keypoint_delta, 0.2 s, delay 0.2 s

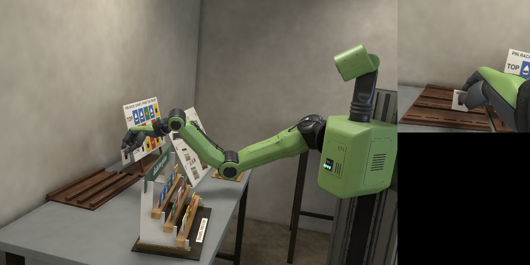R -239 389 1239, -44 88 -19, -79 -28 54, 0, tips 21 49 120, 20 61 126, 5 35 76, -9 33 67. Base. Camera 552, 2 23 97, 100 -7 0

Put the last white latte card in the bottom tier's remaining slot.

R553437530491501520493499522t501506497i500494498m500499501r500499499 B500500500
